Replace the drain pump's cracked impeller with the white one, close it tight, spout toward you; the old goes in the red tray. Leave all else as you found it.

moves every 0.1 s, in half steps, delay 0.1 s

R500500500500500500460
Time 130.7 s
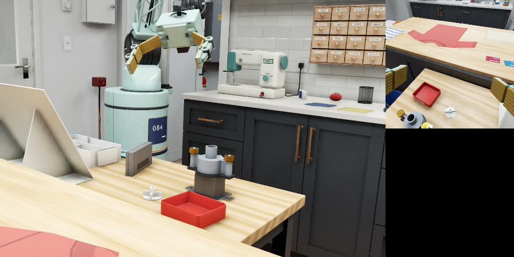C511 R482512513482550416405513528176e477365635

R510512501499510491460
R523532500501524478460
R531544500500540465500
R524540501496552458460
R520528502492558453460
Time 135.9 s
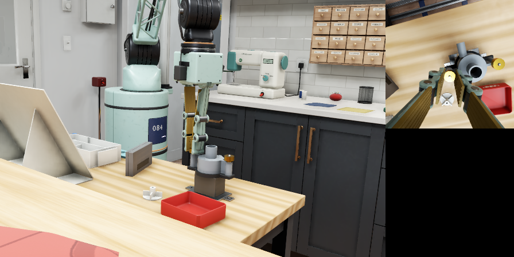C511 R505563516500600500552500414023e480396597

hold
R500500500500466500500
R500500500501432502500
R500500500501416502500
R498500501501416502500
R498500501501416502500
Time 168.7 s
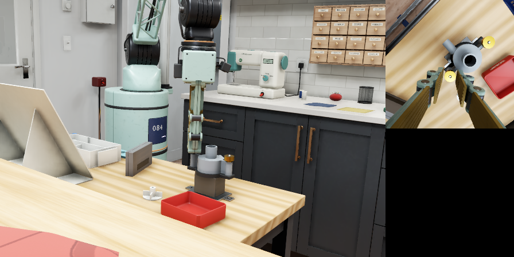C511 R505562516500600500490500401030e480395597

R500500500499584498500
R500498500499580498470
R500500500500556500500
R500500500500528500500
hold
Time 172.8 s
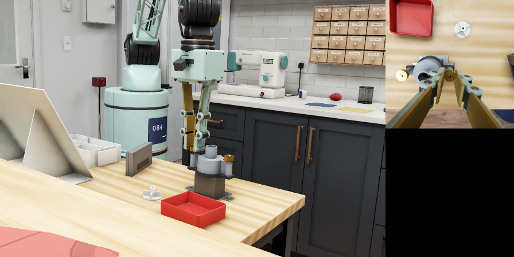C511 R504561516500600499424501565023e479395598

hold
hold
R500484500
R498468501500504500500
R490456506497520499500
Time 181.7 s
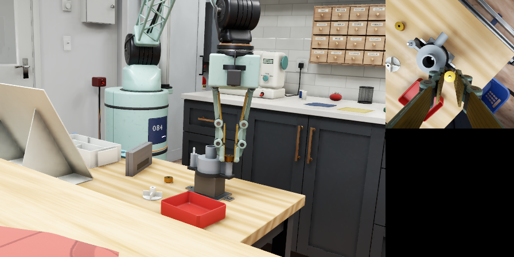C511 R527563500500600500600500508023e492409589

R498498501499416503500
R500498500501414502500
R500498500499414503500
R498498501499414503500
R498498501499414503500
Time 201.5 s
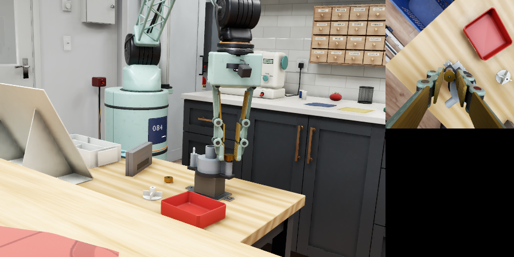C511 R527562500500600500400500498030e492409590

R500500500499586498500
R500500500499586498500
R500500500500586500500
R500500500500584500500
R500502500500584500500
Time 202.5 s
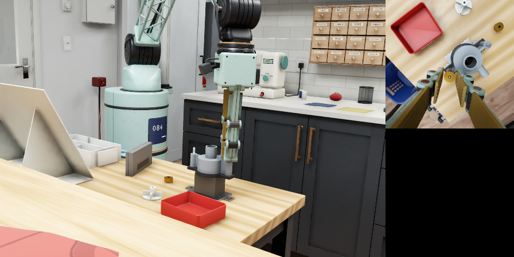C511 R527562500500600499505501600030e492409590

R500500500500586500500
R500500500500586500500
R500500500500584500500
R498498501501584497500
R500500500501584497500
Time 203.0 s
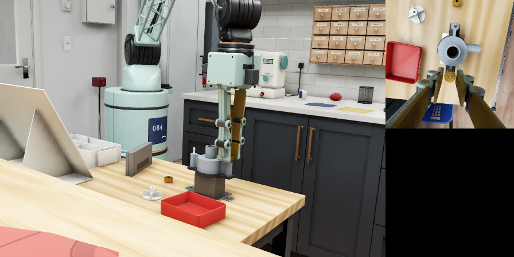C511 R527562500500600499574500568030e492409590

R500502500500584500500
R502500499500584500500
R500498500500584500500
R500500500500586500500
R500502500500584500500
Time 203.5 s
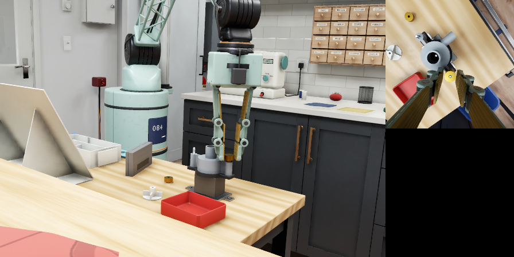C511 R526562500500600500600500496030e492409590

R500500500499584498500
R500500500499584498500
R500498500499584498500
R500500500500584500500
R500500500502586499500
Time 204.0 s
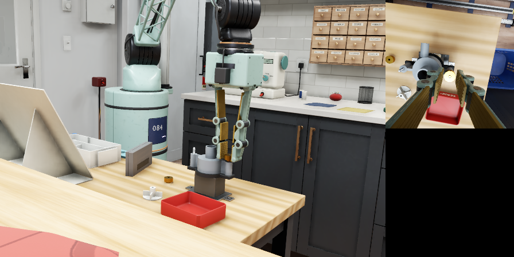C511 R526562500500600499569500427030e492409590

R500500500502586499500
R500500500500584500500
R500500500499584498500
R502500499499584498500
R500500500500584500500
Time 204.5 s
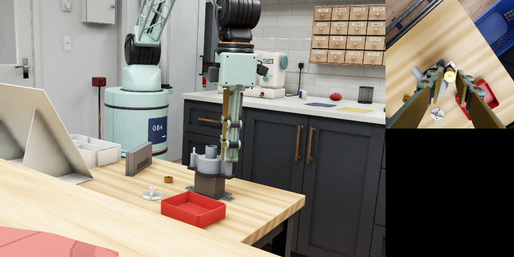C511 R526562500500600500498500400030e492409590

R501500502500584500500
R500500500500580500470
R499500498500556500500
R500500500500528500500
hold
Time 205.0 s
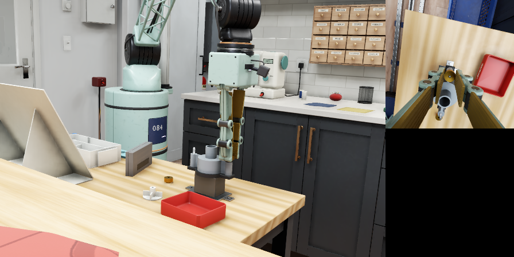C511 R527562500500600500444500417024e492409590

hold
hold
hold
hold
R500500500500466500500
R500500500500432500500
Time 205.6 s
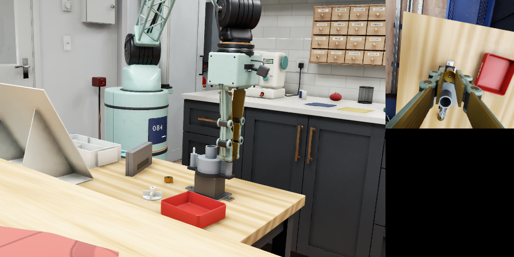C511 R527562500500600500445500416023e492409590

R500500500500416500500
R500500500500414500500
R500500500500416500500
R500500500498416501500
R500500500498416501500
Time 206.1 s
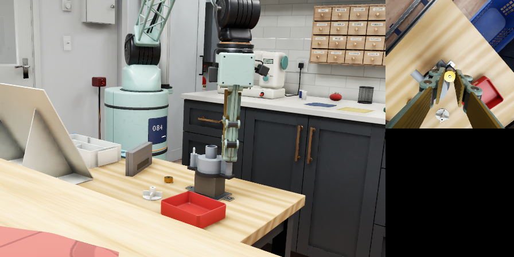C511 R527562500500600500518500402023e492409590

R500500500501416502500
R500500500501414502500
R500500500498414501500
R500500500498416501500
R500500500501416502500
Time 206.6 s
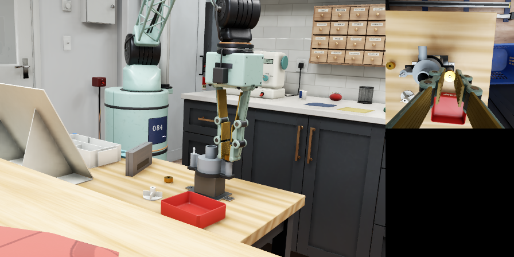C511 R527562500500600500578499437023e492409590

R500500500501416502500
R500500500498416501500
R500500500498416501500
R500500500501416502500
R498500501501414502500
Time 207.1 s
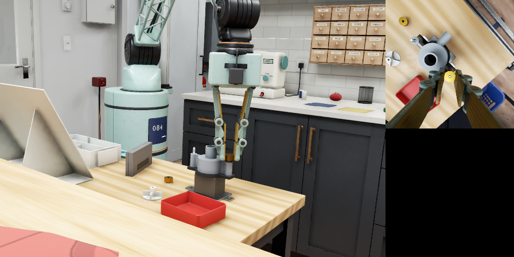C511 R527562500500600499599500517023e492409590

R498500501499416503500
R498500501498416501500
R500500500501416502500
R498500501499414503500
R498500501499414503500
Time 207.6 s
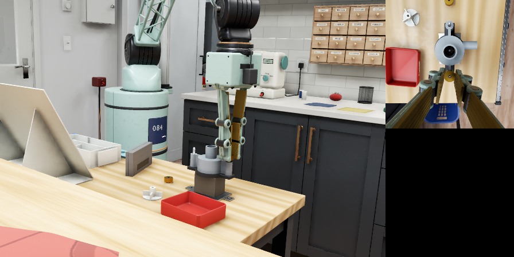C511 R527562500501600500565500576023e492409590

R498500501498416501500
R498500501501416502500
R498500501499414503500
R497500499499416503500
R497500499498416501500
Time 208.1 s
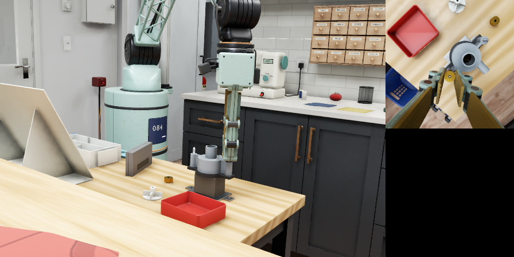C511 R527562500500600500492500600023e492409590

R497500499500416500500
R499500498499416503500
R499500498499416503500
R499500498498414501500
R497500499500414500500
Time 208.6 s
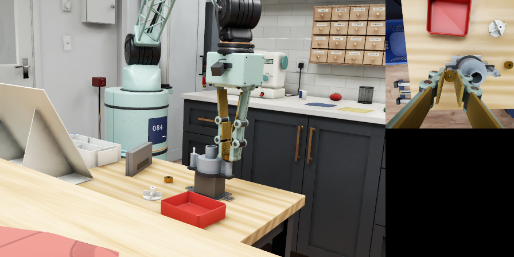C511 R527562500500600500420500560023e492409590

R499500498501416502500
R499500498499416503500
R499500498498420501510
R499500498498444501507
R499500498500472500500
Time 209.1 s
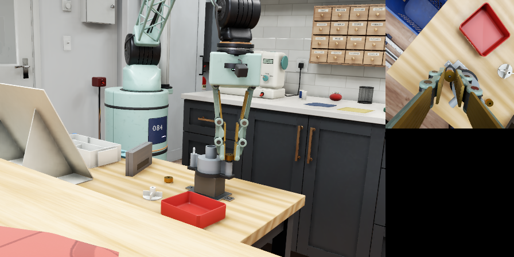C511 R527562500500600500401500489023e492409590

hold
hold
hold
hold
hold
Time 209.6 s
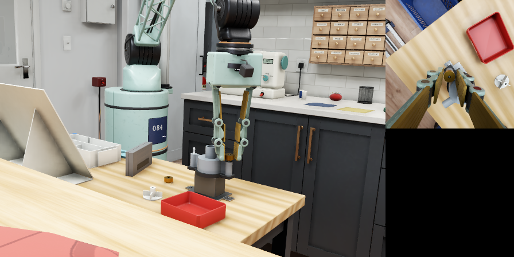C511 R527562500500600500402500482030e491409590

R500500500500534500500
R500500500500568500500
R500500500500584500500
R500500500500586500500
R500500500500586500500
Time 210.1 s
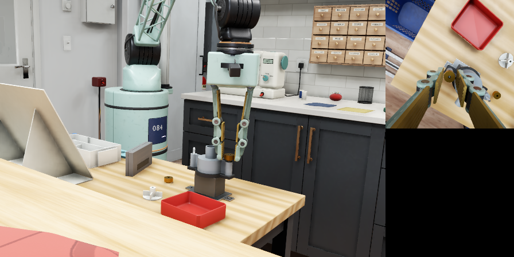C511 R527562500500600500407500537030e492409590

R500500500500584500500
R500500500500584500500
R500500500500584500500
R500500500499584498500
R500500500499584498500
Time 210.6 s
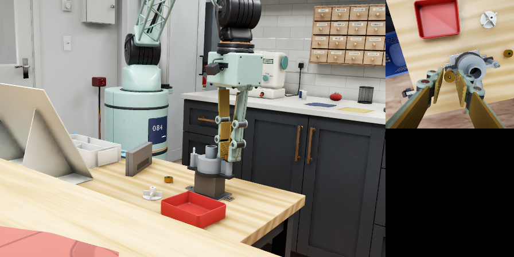C511 R527562500500600499459500591030e492409590

R500500500500584500500
R500500500502586499500
R500500500500586500500
R500498500500584500500
R503500501499584498500
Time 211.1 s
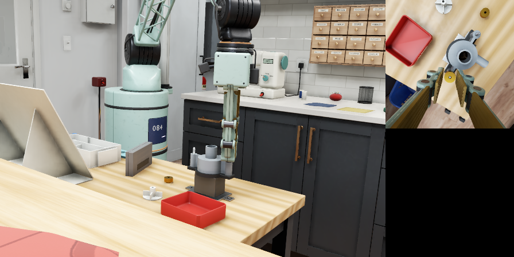C511 R527562500500600500536500593030e492409590

R500500500499584498500
R498500501500584500500
R500500500500584500500
R500502500500584500500
R500500500499584498500
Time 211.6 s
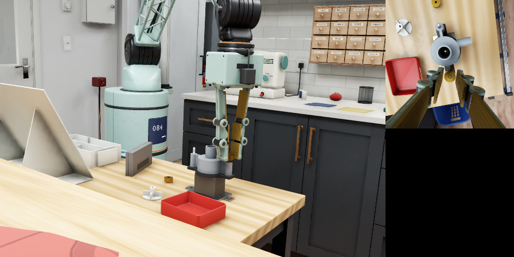C511 R527562500500600499591501542030e492409590

R500500500499584498500
R500500500502584499500
R500500500502586499500
R500500500500586500500
R500498500499584498500
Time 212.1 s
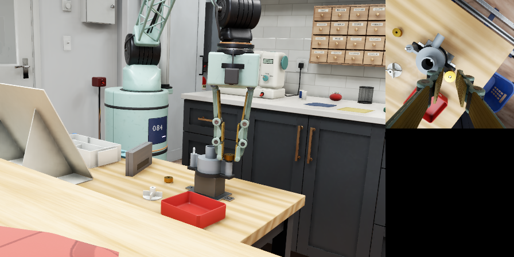C511 R527562500500600500596500473030e492409590

R500500500499584498500
R499500498500584500500
R500500500500584500500
R500500500500584500500
R500500500499580498470
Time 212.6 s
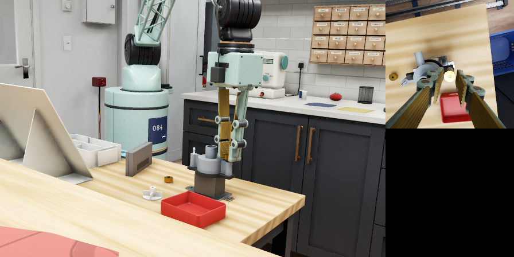C511 R526562500500600500543500410030e492409590

R502500499499556498500
R500500500500528500500
hold
hold
hold
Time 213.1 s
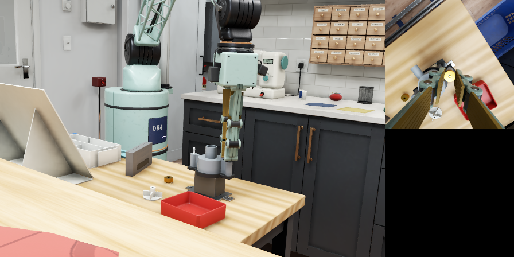C511 R527562500500600499518500402023e492409590

R500500500500500500500
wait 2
R500500500500466500500
R500500500500432500500
R500498500500418500500
R500498500501418502500
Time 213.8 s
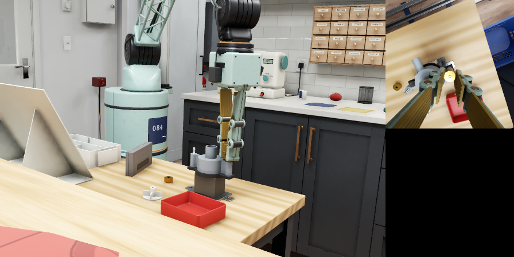C511 R527562500500600499554499416023e492409590

R500498500501418502500
R500498500500418500500
R500498500500418500500
R500498500499418503500
R500498500499418503500
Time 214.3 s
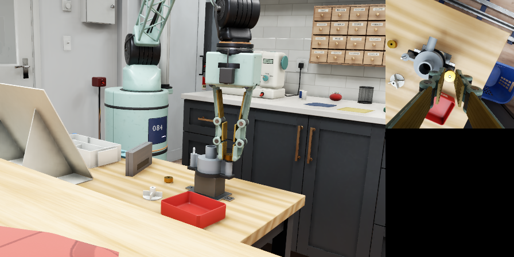C511 R527562500500600500597500475023e492409590

R500498500501418502500
R498498501501418502500
R498498501499418503500
R498498501498418501500
R498496501501420502500
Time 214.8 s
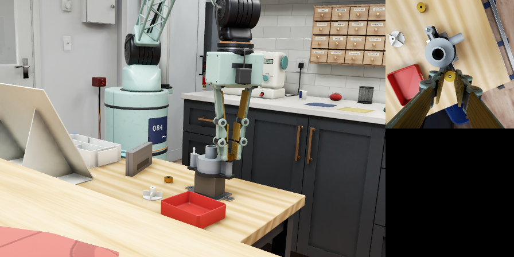C511 R527562500501600499587500549023e492409590

R498496501501418502500
R498496501499418503500
R498496501499418503500
R498496501499418503500
R498496501499418503500
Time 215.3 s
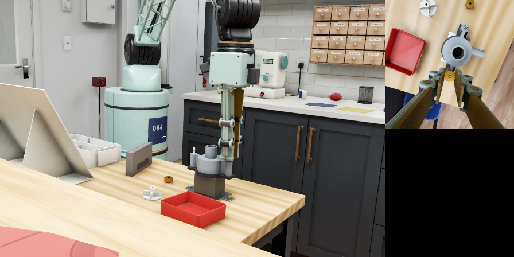C511 R527562500500600500531500595023e492409590

R497496499499418503500
R497496499499418503500
R497496499498418501500
R497496499498418501500
R497494499499418503500
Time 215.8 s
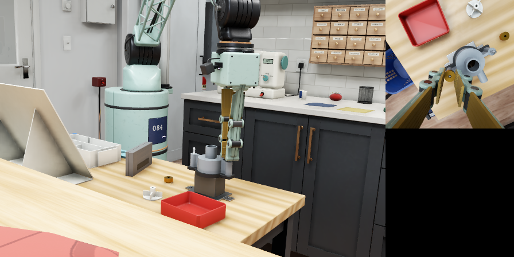C511 R527562500501600500457500590023e492409590

R497494499499418503500
R499496498498424501500
R499500498500452500500
hold
hold
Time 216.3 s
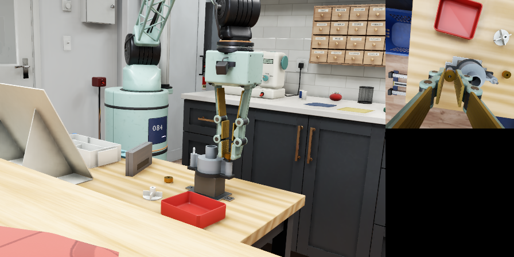C511 R527561500501600500418500557023e491409590

R500500500498500501500
hold
hold
R499486498
R501470497
